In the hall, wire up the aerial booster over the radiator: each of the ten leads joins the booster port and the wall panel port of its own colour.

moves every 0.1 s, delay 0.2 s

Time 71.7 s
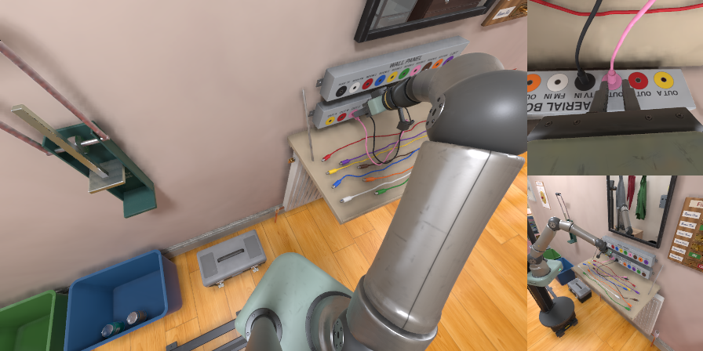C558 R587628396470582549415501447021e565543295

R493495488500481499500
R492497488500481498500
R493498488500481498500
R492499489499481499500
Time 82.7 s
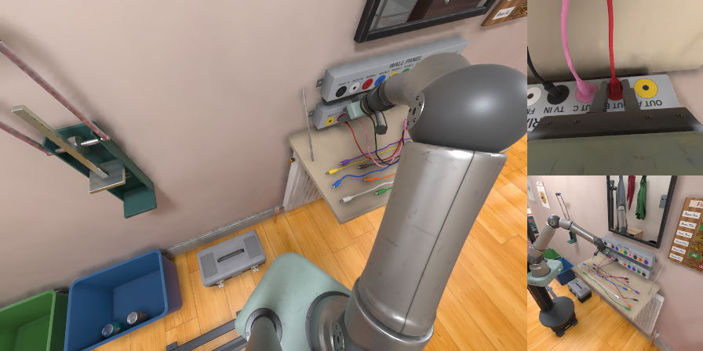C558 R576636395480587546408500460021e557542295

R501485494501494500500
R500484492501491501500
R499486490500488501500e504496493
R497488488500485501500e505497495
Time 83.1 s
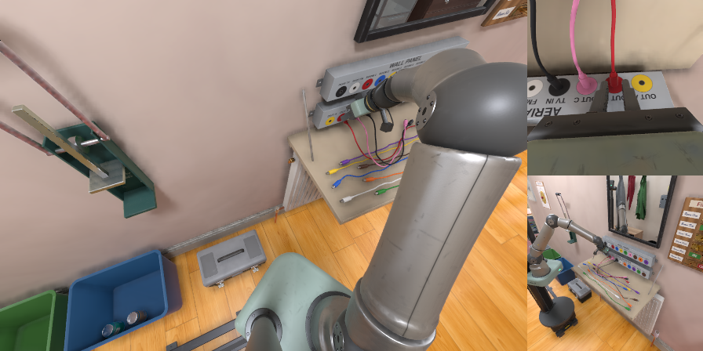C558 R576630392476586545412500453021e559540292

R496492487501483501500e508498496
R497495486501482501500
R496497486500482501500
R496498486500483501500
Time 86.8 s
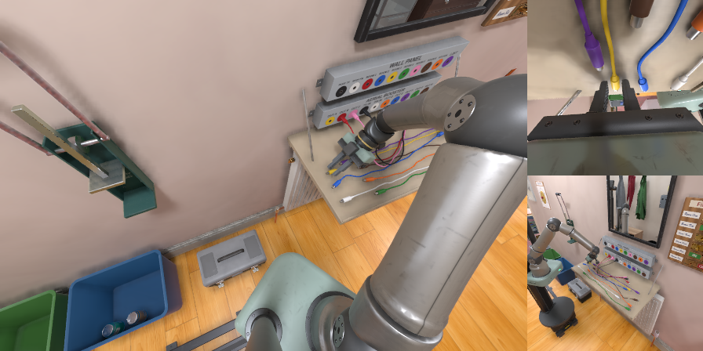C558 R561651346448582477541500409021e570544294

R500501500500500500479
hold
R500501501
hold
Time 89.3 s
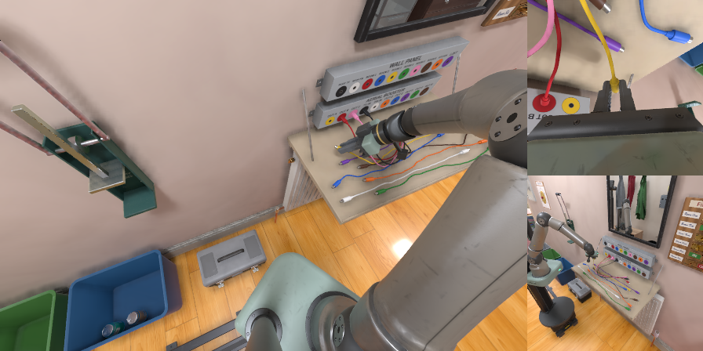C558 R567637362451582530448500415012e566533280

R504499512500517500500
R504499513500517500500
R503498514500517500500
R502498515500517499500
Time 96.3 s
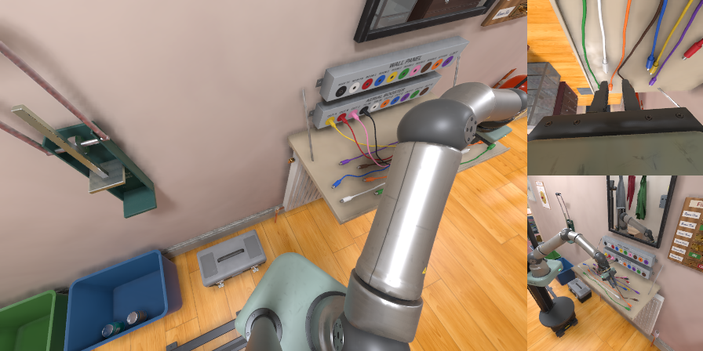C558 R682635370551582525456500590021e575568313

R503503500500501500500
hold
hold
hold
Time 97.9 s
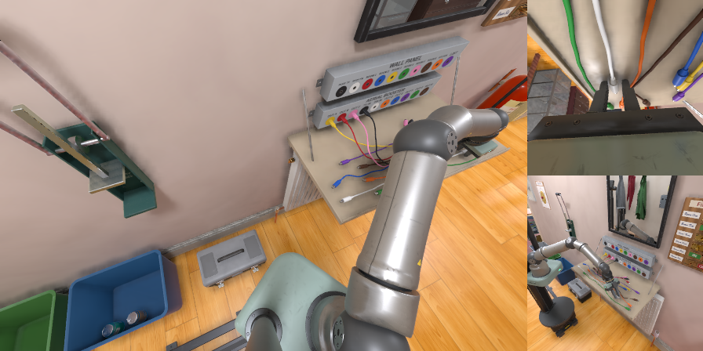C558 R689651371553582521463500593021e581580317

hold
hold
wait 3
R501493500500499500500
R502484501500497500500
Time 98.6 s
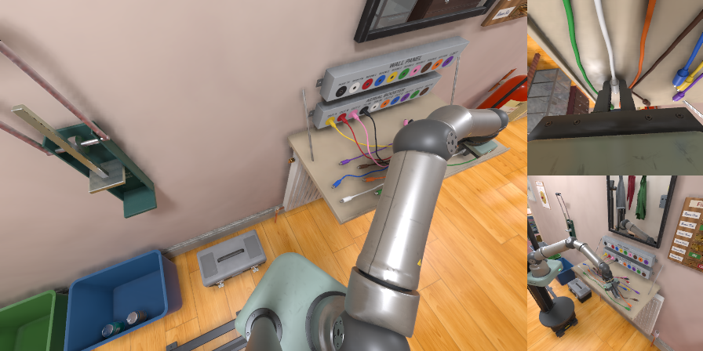C558 R689651371553582521463500593012e581580317

R505473502500493500500
R507467503500490500500
R506463504500487499500
R503463506500484499500
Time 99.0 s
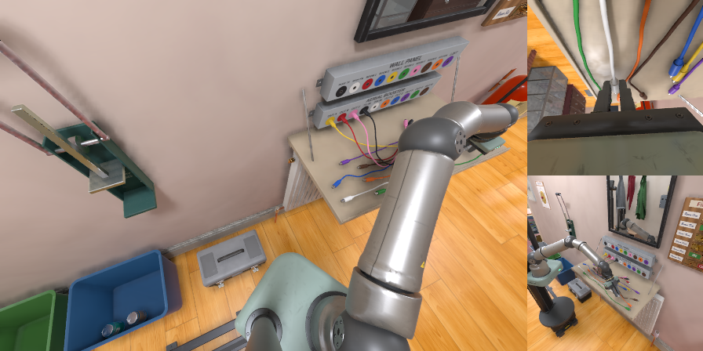C558 R691643371551582525456500590012e584574313

R499468507500482500500
R495473508500482500500
R489479509500482500500
R484484508500482500500e501486489
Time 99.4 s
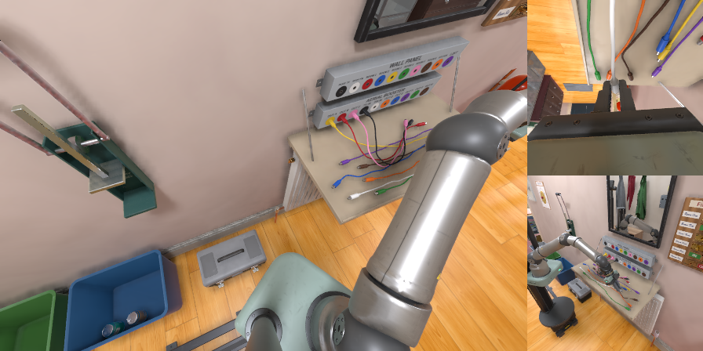C558 R691628374544582537435501576012e588566306

R480488508500482500500
R476492509500482500500
R473495509500482500500
R469499509500482500500
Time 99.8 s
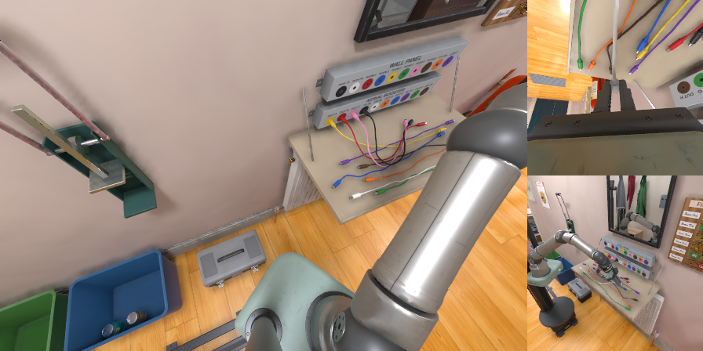C558 R684621378533581548417501556012e588560301

R465502510500482500500
R463504510500482501500
R460506510500482501500
R458508510500482501500e491492497
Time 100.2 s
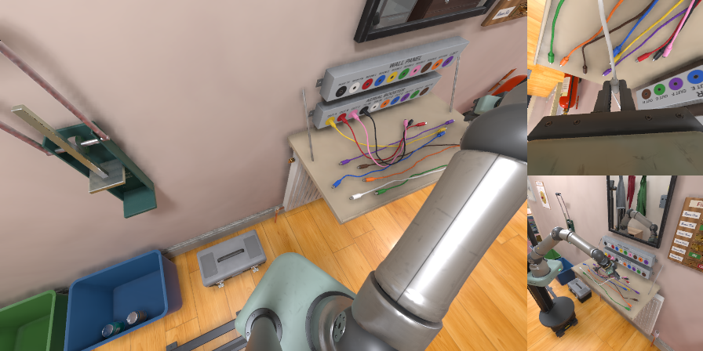C558 R669621382519581555405501531012e586554297

R456510511499482500500
R454513513499482500500
R452514513500482501500
R451515513500482501500
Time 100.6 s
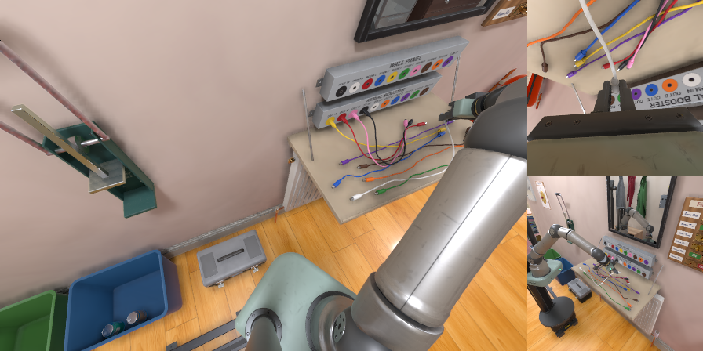C558 R650625386503582558400501504012e582551296

R451516515500483500500
R453515516499484500500
R460513517499486501500e493507511
R469510517500488501500e495509512
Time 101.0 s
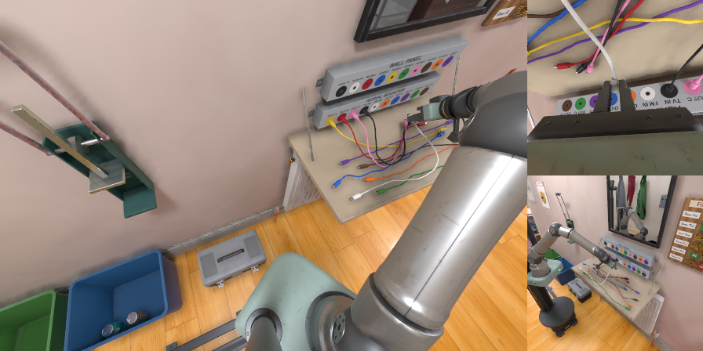C558 R629632392487582556403501477012e579550297

R479507515500492500500
R488503512500495500500
R494501507
hold
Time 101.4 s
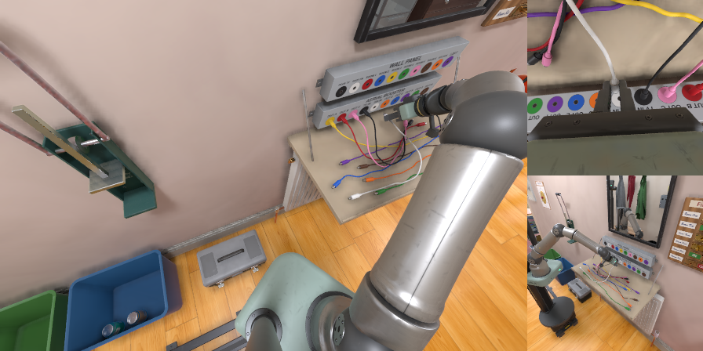C558 R616636399478582553407500462012e578554302

hold
hold
R499501504
R497501509
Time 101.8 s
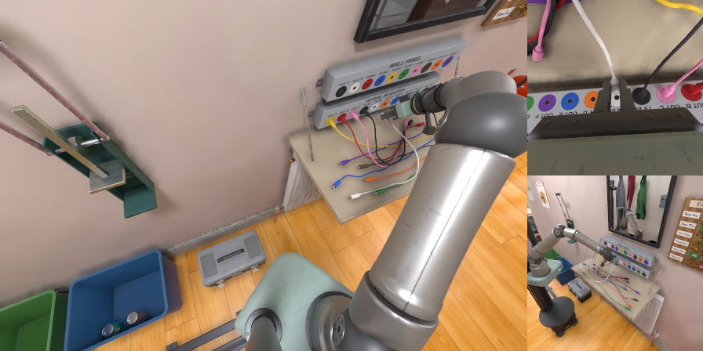C558 R615636400478582553408500461012e578555302

R495501512
R494500512
R495499511
R497500509
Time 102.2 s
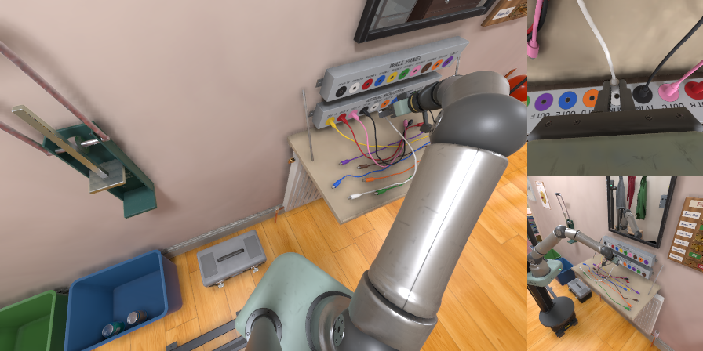C558 R614636404478582553408500461012e577557305

R498500507
R498500505
R498500504
R498500504
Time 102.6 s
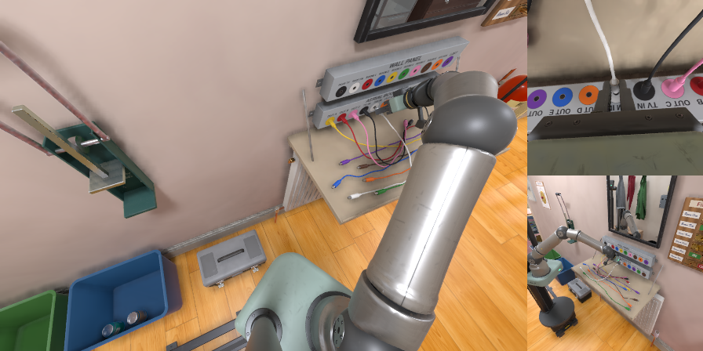C558 R612636408478582553408500461012e577559306

R496500506
R495500507
R493500510
R493500510
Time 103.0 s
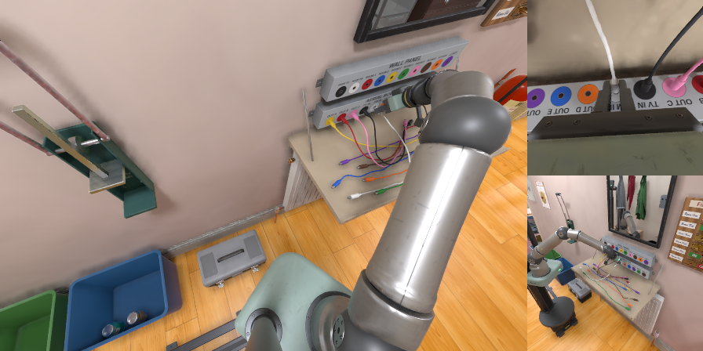C558 R612636409478583552408500461012e576560307

R492500512
R491500512
R491500510
R491500510502499501500
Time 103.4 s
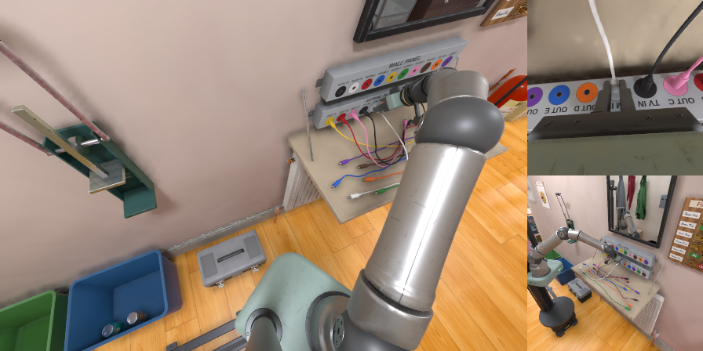C558 R611636411478583551408500461012e576561308

hold
hold
R496500505
R500499500
R501499499
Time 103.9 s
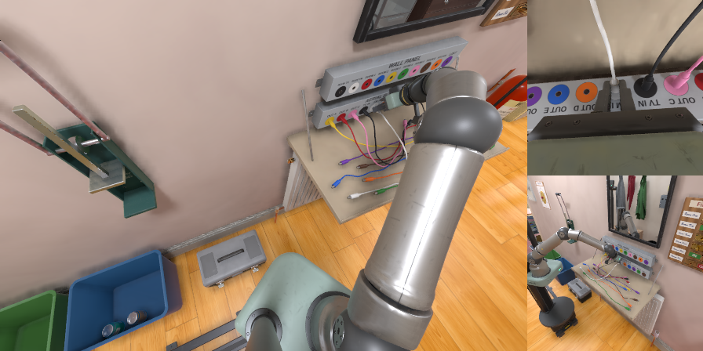C558 R611636410478583551408500461012e576561308

hold
hold
R500499499500500500510
R500499499500500500509
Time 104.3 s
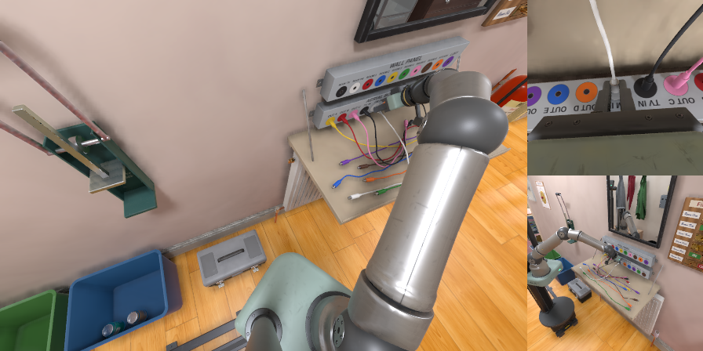C558 R611636410478582552408500461012e577561307

hold
hold
R500496498500499500500
R500490495500498500500
R498485489500495500500
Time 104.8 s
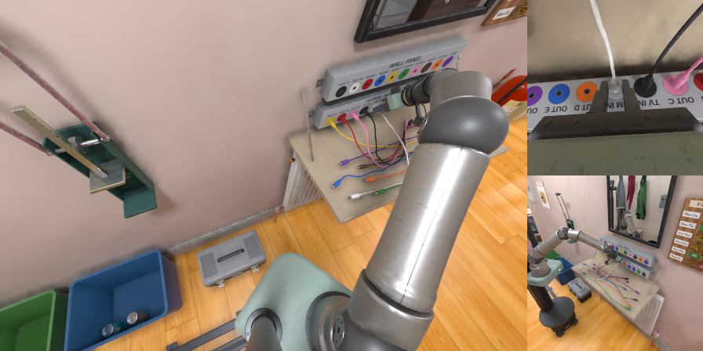C558 R611636410477582552408500461021e577560307

R495483481500490500500
R492484474500487500500
R489488470500485500500e500484485
R486492468500483500500e499485485
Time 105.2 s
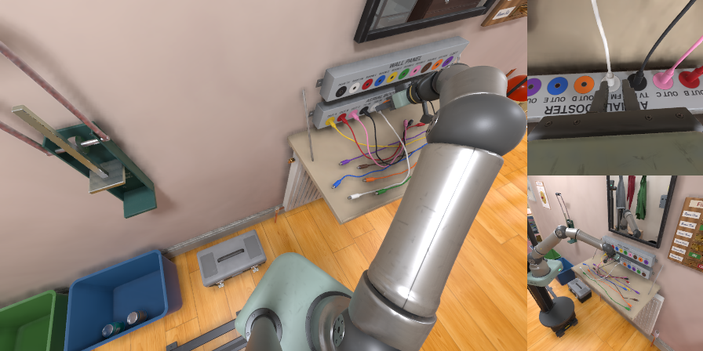C558 R610629403472582550413500451021e578554302

R486495466500482500500e501486485
R487496465500482501500e501487486
R486498466500482501500
R486500466500482500500
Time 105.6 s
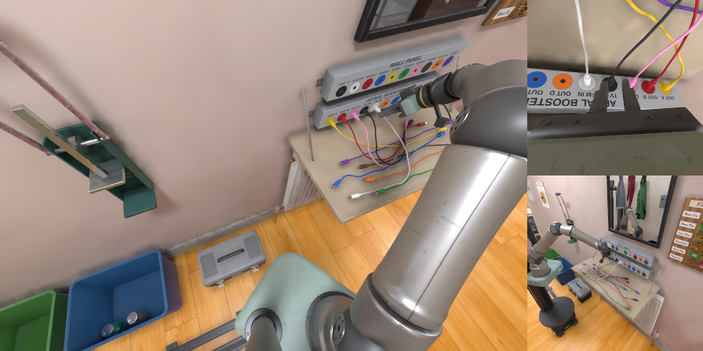C558 R604626389460582542428501430021e577547295

R487501465499482500500
R487502465499482500500
R487502465500482500500
R487502465500482500500
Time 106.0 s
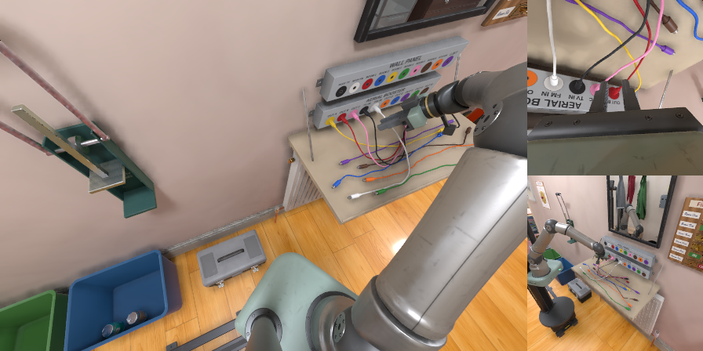C558 R599626373450582529450500413021e578542289

R488503465499482500500
R487504464499482500500
R487505464500482500500
R488506464500482500500
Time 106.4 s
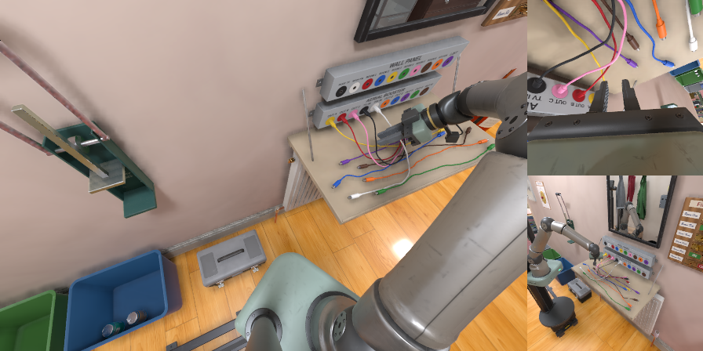C558 R593627358445582515475501403021e577538283

R488507464499482500500e493493493
R487507464499482500500
R487509465500483500500
R488511467500484500500
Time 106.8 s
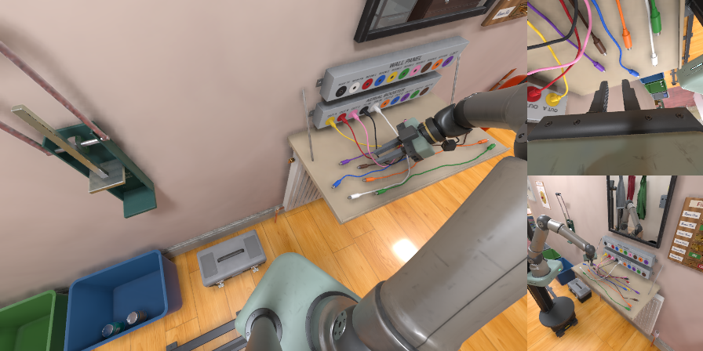C558 R588630342443582499503500400021e574535279

R488513471499486500500
R490513478499490500500
R493511484500493500500
R495507491500496500500
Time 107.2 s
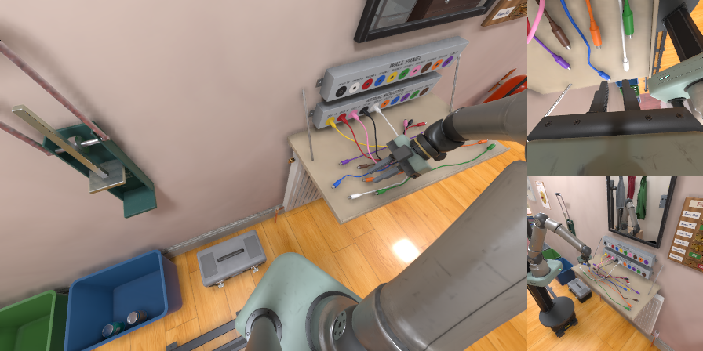C558 R582635328444582486525500403021e573533277

R498504497
hold
R500500500
hold
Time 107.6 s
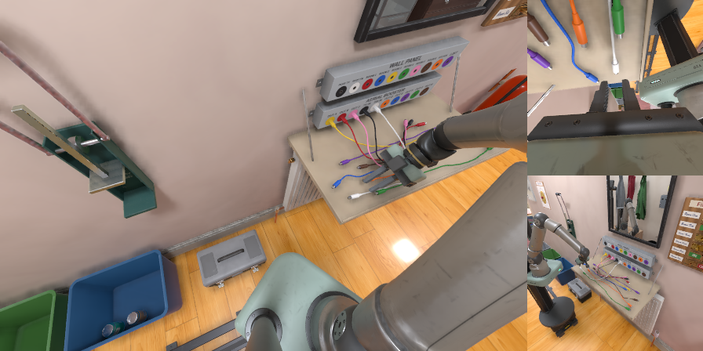C558 R581638324445582483530500405021e573533276

R498502499
R496507498500499500500
R491513497
R487518496500499500500
R488520496
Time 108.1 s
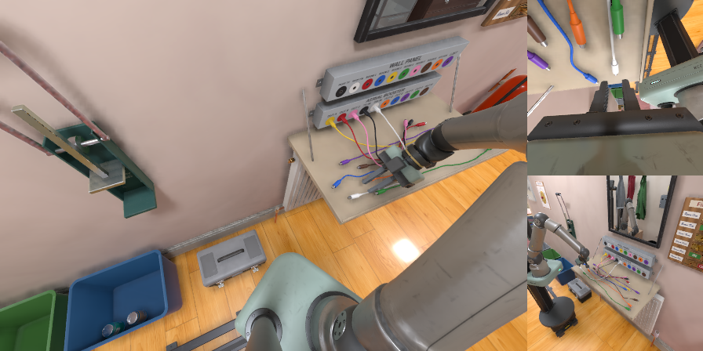C558 R579640324445582483531500405021e573533277

R493521498
R497519499
R499514500
R499508500
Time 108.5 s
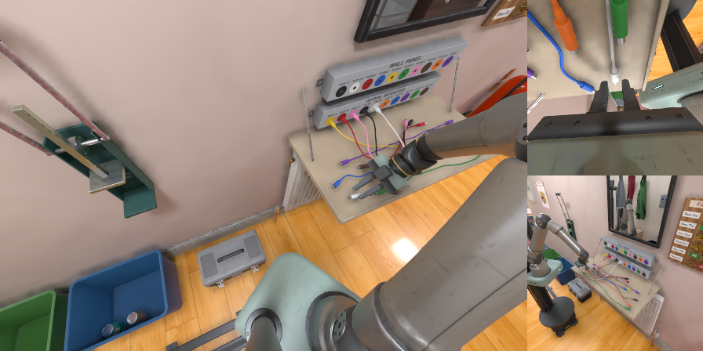C558 R575649322445582482531500405021e574536281

hold
R500501500500500500479
hold
hold
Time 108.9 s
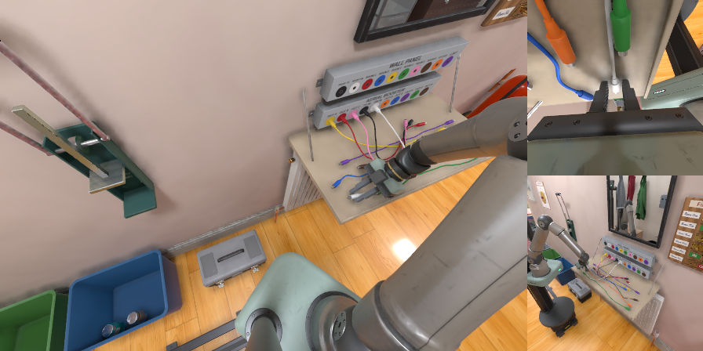C558 R575651322445582482531500405021e575536282

hold
hold
hold
R500494502500501500500
R500485504500503500500
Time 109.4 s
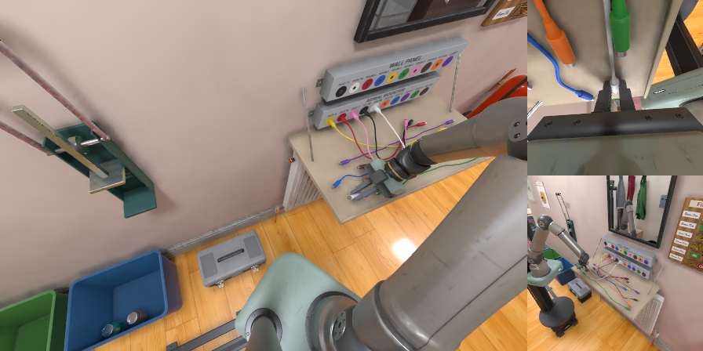C558 R575651322445582482531500405012e575536282

R501478508501508499500e490491489
R502475512500512500500
R502474517500514500500
R504475520500516500500
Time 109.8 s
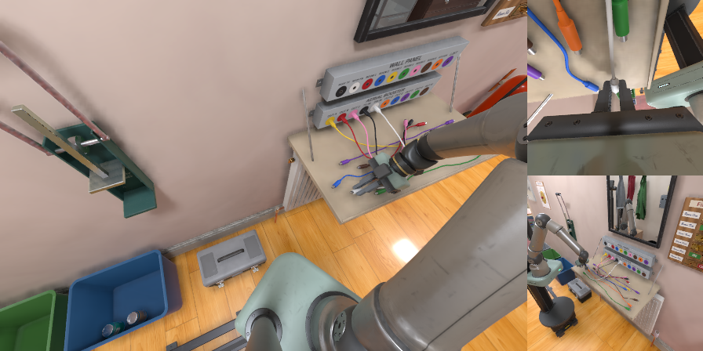C558 R575643326444582488520500402012e572533277

R503477522500518501500
R504479524500518501500
R505481523500518500500
R504482524500518500500
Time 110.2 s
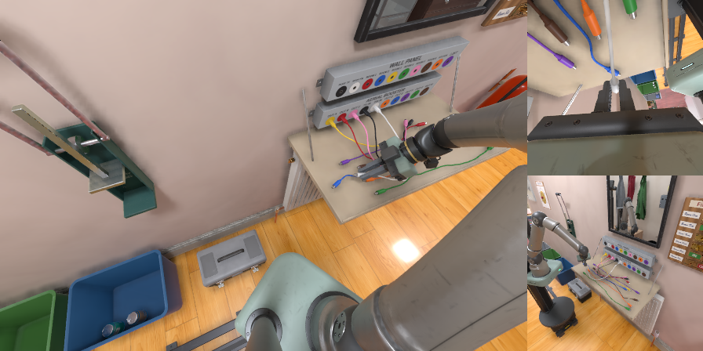C558 R577632335442582503495500400012e570531273

R504482524500518500500
R504483524500518500500
R504483524501518500500
R505483524501518500500
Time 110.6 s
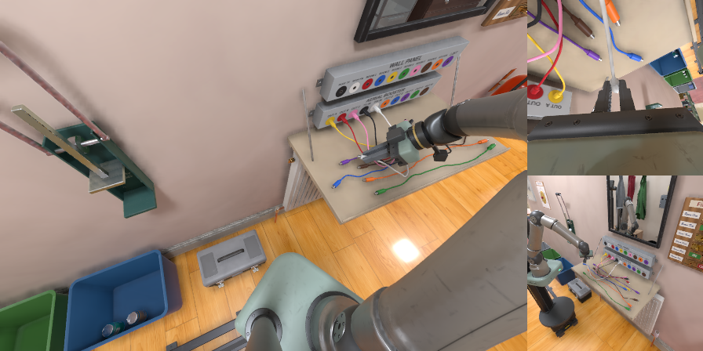C558 R579625346446582518467500405012e568529271

R505483524500518500500
R504484525500518500500
R504484526500517500500
R504484525500517500500
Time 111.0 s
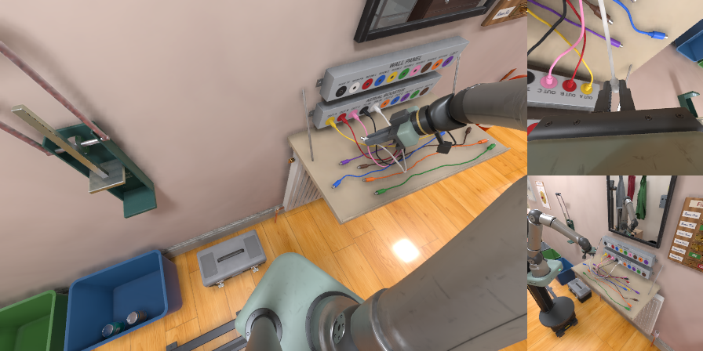C558 R580617357453582533443500418012e565528269

R503484526500518500500
R503484527501518500500
R502485528501518500500
R501487528500517500500
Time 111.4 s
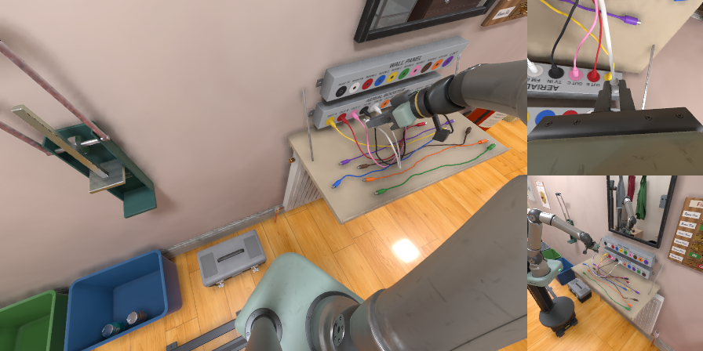C558 R582610369463582544423500436012e563528270

R499489528500515500500
R497492526500512500500
R496495521500509499500
R496498516500506499500
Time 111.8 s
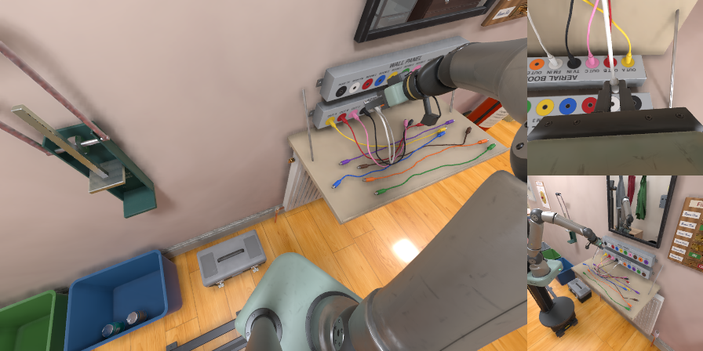C558 R581605381474582551411499455012e560529273

R497499509501503500500
hold
hold
hold
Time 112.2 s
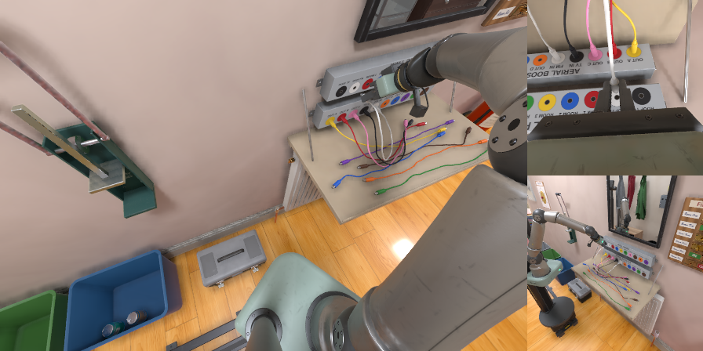C558 R580604385477581553408500461012e559529275

hold
hold
hold
R498500504e496502505
R496501509
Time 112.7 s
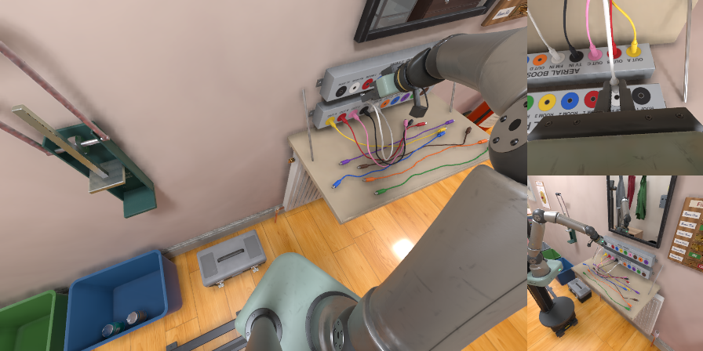C558 R580604385477581553408500461012e559529275

R495501512
R496500512
R496500511
R496500509
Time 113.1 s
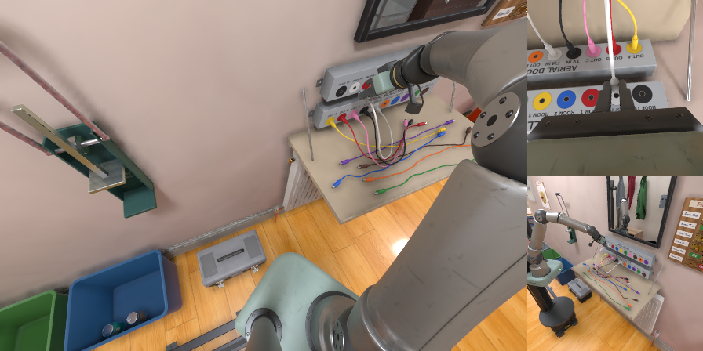C558 R578605389477581553408500460012e558531278

R497500507
R498499506
R498500505
R497500504
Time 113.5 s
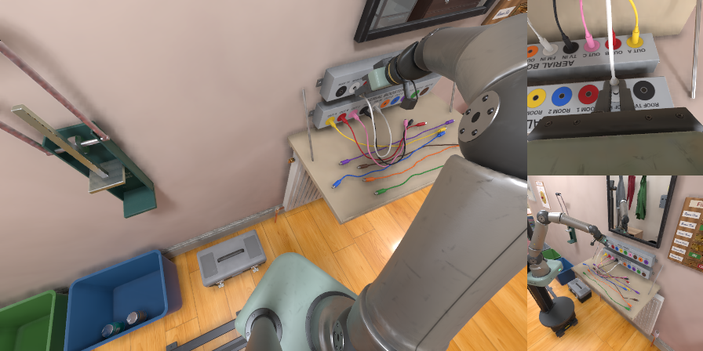C558 R577605393477581553408500460012e558532281

R497500504
R496500505
R494500507
R494500507
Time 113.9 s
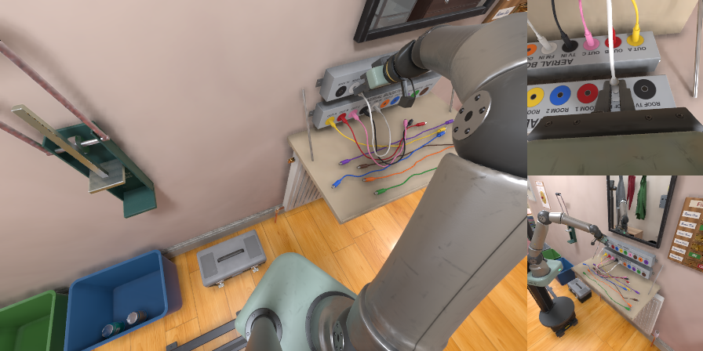C558 R576605394478582553408500461012e557533282

R493500509
R492500509
hold
R493500507
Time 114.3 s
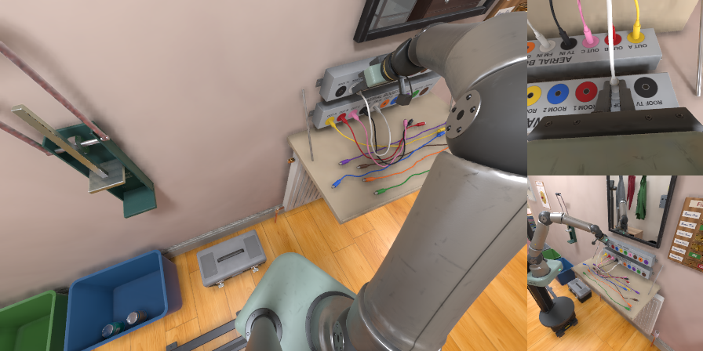C558 R575605396478582553408500461012e557534284

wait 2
R497499503
R500499499
R501499498
hold
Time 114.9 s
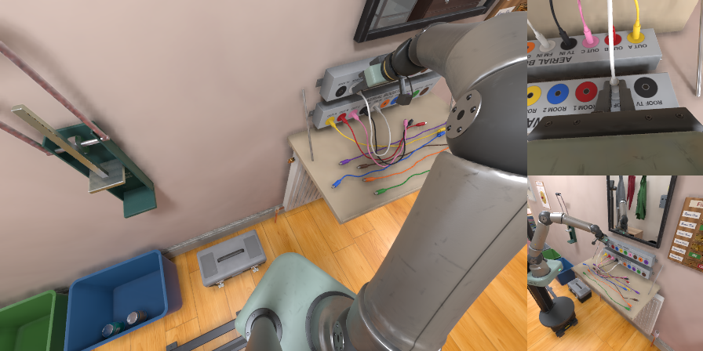C558 R576605395478582553408500461012e557533282

hold
R500500500500500500500
hold
hold
hold
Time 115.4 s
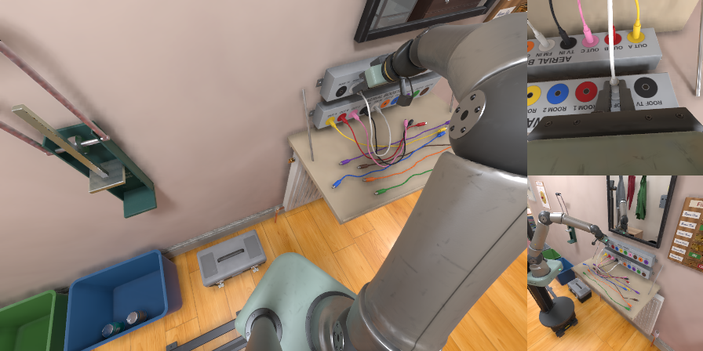C558 R576605395477581553408500461012e557533283

R500500499500500500510
hold
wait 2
R502497499
R505490497500501500500
